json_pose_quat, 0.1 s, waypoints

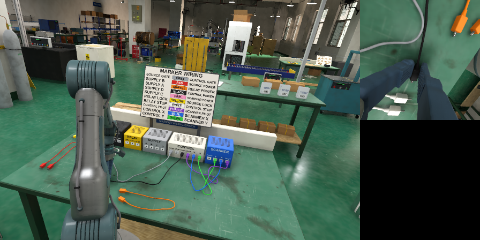R 395 102 813, -28 2 -96, -96 8 28, 14. Base. Camera -337 -197 1481, 91 -3 -41, 0 -100 8
{"arm": {"position": [0.395, 0.102, 0.813], "rotation": [0.096, 0.671, -0.728, -0.105], "gripper": 0.014}, "base": [0.000, 0.000, 0.000]}

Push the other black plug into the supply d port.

{"arm": {"position": [0.397, 0.098, 0.839], "rotation": [0.095, 0.668, -0.731, -0.104], "gripper": 0.000}}
